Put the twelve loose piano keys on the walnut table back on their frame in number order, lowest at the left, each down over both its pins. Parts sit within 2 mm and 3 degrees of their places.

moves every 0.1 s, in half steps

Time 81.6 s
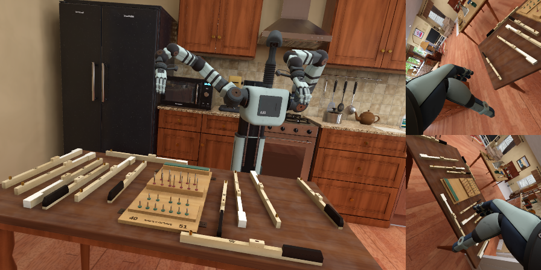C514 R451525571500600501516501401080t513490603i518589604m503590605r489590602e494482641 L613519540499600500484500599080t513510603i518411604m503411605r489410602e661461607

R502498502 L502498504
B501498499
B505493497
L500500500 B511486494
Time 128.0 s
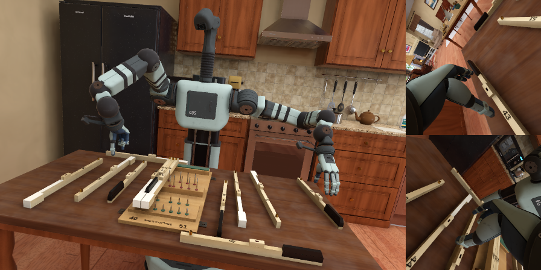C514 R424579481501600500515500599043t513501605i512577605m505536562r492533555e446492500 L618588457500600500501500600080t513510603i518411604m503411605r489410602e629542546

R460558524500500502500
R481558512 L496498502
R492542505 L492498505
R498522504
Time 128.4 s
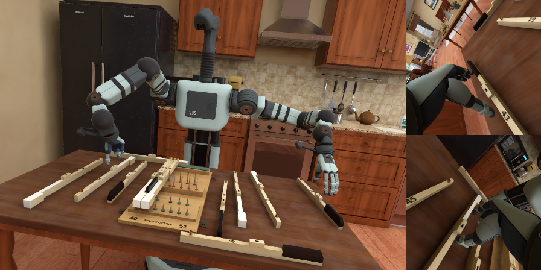C514 R421590483500600500515499599043t513501605i512577605m505536562r492533555e447500497 L617588457500600500501500600080t513510603i518411604m503411605r489410602e629542547

R498506504
hold
hold
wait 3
R500500500
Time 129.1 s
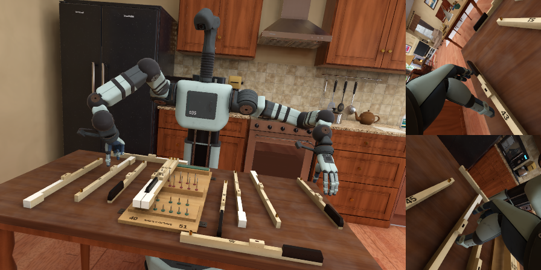C514 R421591483500600500515500599043t513501605i512577605m505536562r492533555e448501496 L617588457500600500501500600080t513510603i518411604m503411605r489410602e629542547

hold
R498500502
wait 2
Lm500501500
Li498500500m500513500r500507501
Li497500500m500540488r500532497
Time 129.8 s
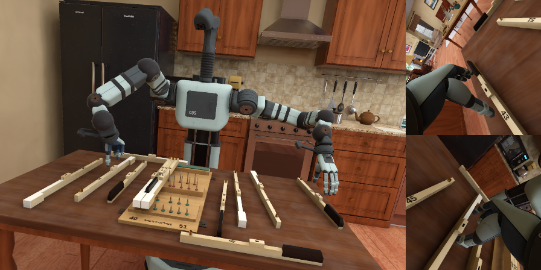C514 R421591482500600500515500599043t513501605i512577605m505536562r492533555e447501496 L617588457500600500501500600080t513510603i517411604m503414605r489411602e629542547

Li496500500m501546471r501553476
Li497500500m502535461r502546460
Lm502515469r501523459
Li499500500
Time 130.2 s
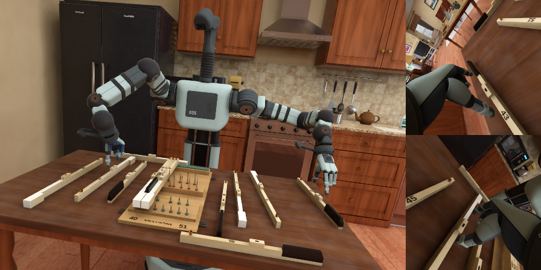C514 R421591482500600500515500599043t513501605i512577605m505536562r492533555e447501496 L617588457500600500501500600061t513510603i513411604m505462568r491466566e629542547

hold
Lr501500496
L498500502t500497501i500503501
L498502502t500493501i500507501r500500499
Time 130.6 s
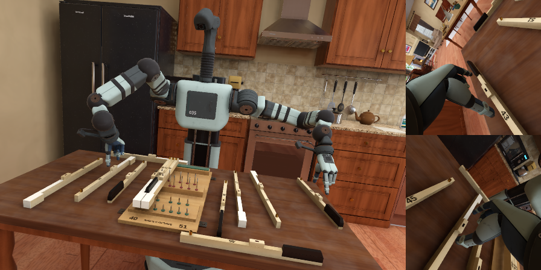C514 R421591482500600500515500599043t513501605i512577605m505536562r492533555e447501496 L617588457500600500501500600061t513510603i513411604m505463563r492466556e629542547

L498504502t500490501i500510501
L498506500t500489500i500510500
L498506500t500490500i500510500
L498506502t500490500i500510500
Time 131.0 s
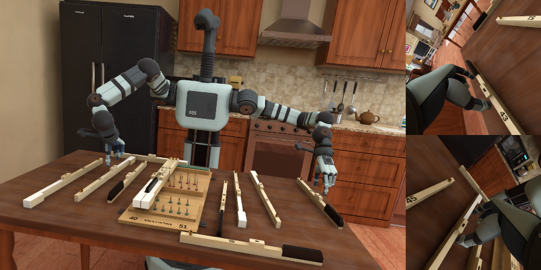C514 R421591482500600500515500599043t513501605i512577605m505536562r492533555e447501496 L617589457500600500501500600041t513497604i513425605m505463563r491466556e629542547

L498512502t500489500i500511500
L498524502498500500500t500488500i500511500
L498528502t500490500i500505500
L498522502t500498500i500505500
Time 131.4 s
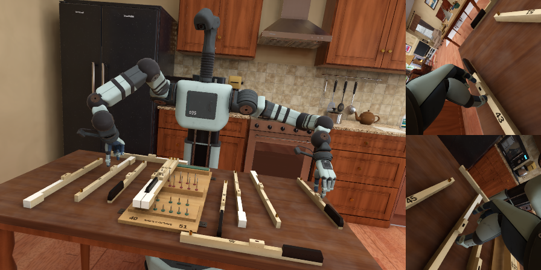C514 R421591482500600500515500599043t513501605i512577605m505536562r492533555e447501496 L617594457500600499501501600023t513486605i513436605m505463563r491466556e629543548

L498512502t500498500
L498504502
Lt501491498i501509498m500500498r500500498
Lt501485497i502515497m500500497
Lt501484496i502516496r500500497
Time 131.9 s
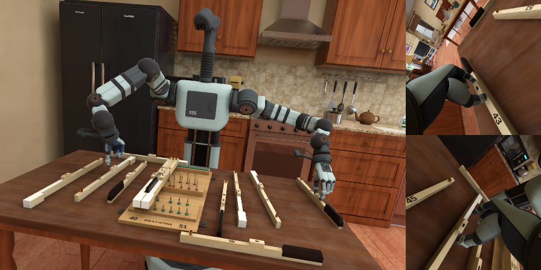C514 R421591482500600500515500599043t513501605i512577605m505536562r492533555e447501496 L617596457500600499501501600019t513483604i513439605m505463561r491466554e629543548

Lt501483496i502517496m500500497
Lr500500498
Lm500500497r500500498
Lr500500498
hold
Lm500500498r500499498
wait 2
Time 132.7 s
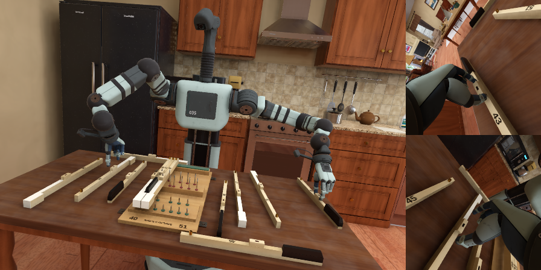C514 R421591482500600500515500599043t513501605i512577605m505536562r492533555e447501496 L617596457500600499501501600019t513483604i514440605m506463555r491465549e629543548

Lm500500498r500501501
hold
hold
Lr500501501
hold
Lr500501501
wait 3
L498478502
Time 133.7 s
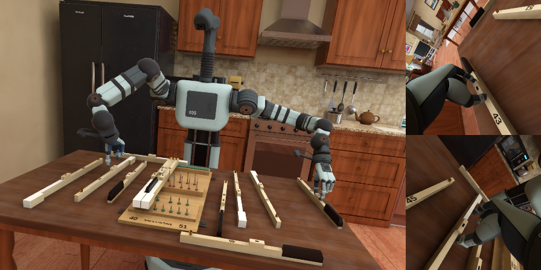C514 R421591482500600500515500599043t513501605i512577605m505536562r492533555e447501496 L617596457500600499501501600019t513483604i514440605m506463554r491468551e629543548

L496454502
L496422502
L494398501
L477404494
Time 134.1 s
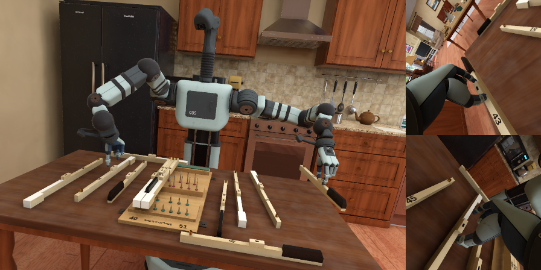C514 R421591482500600500515500599043t513501605i512577605m505536562r492533555e447501496 L615578456499600499501501600019t513483604i514440605m506463554r491468551e630539545

L456426487
L427456478502502500500
L402482472
L382494468502502500500
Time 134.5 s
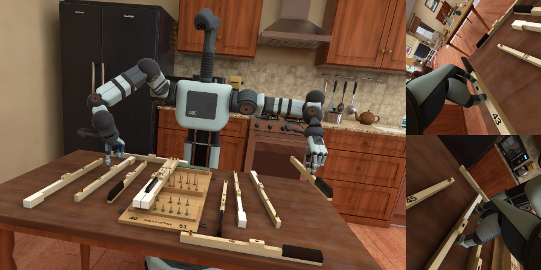C514 R421591482500600500515500599043t513501605i512577605m505536562r492533555e447501496 L598571451500600500502500600019t513483604i514440605m506463554r491468551e629527535

L368496470500504500500
L362496475500504500500
L361496479500504500500
L362498485
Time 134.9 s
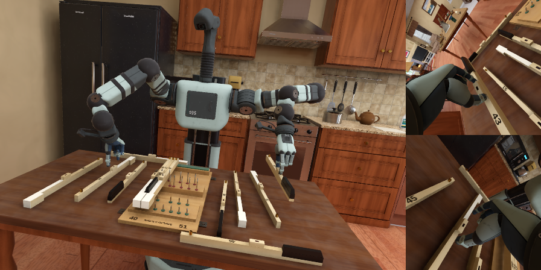C514 R421591482500600500515500599043t513501605i512577605m505536562r492533555e448501496 L568570445501600501505499600019t513483604i514440605m506463554r491468551e619507516

L364496492500504502500
L363496499
L365496502500502500500
L366496508500504500500e382466432
